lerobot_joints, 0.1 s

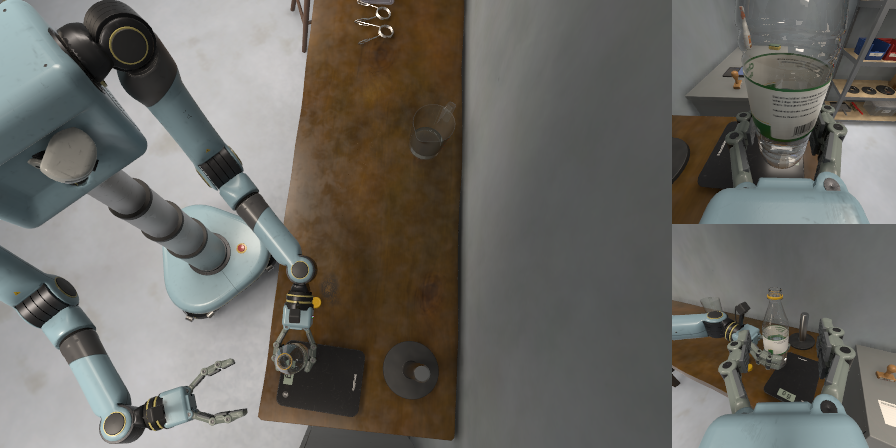R joints 29 -3 70 82 -68 97, 615 -7 311, 37 93 -3, 93 -37 5, 82. L joints 23 0 61 81 -44 91, 655 89 175, 71 -68 -18, -70 -71 -2, 57. Torso joints 703. Camera 687 206 1233, -22 16 -96, 64 77 -1
{"right_j1.pos": 28.7, "right_j2.pos": -2.6, "right_j3.pos": 70.2, "right_j4.pos": 82.1, "right_j5.pos": -67.8, "right_j6.pos": 97.2, "right_grip.pos": 79, "left_j1.pos": 22.8, "left_j2.pos": 0.5, "left_j3.pos": 61.2, "left_j4.pos": 81.4, "left_j5.pos": -44.1, "left_j6.pos": 91.2, "left_grip.pos": 54, "t1.pos": 703.3}

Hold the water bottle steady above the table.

{"right_j1.pos": 27.7, "right_j2.pos": -3.3, "right_j3.pos": 71.1, "right_j4.pos": 83.0, "right_j5.pos": -65.4, "right_j6.pos": 99.3, "right_grip.pos": 79, "left_j1.pos": 27.2, "left_j2.pos": -1.0, "left_j3.pos": 57.5, "left_j4.pos": 79.1, "left_j5.pos": -49.1, "left_j6.pos": 92.6, "left_grip.pos": 50, "t1.pos": 703.3}
